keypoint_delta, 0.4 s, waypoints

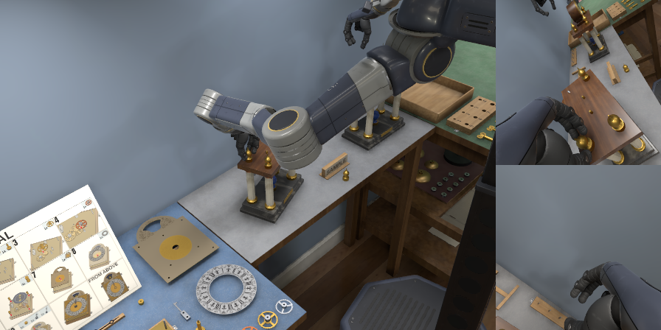R 300 755 1506, 0 100 1, -68 0 73, 28, tips 15 25 125, 24 68 125, 6 68 125, -10 40 66, -21 39 59. L -57 851 1089, 0 100 -1, -50 -1 -87, 20, tips 15 -29 124, 24 -63 125, 7 -64 125, -10 -43 57, -22 -42 51. Base. Camera 1889, -4 63 77, 100 7 0

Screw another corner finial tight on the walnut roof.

R500500500503500497497500503t500500500i500500500m500500500r500500500l500500500 L501499499525501492475501511t500501500i500499500m500499500r500502505l500502504 B500500500
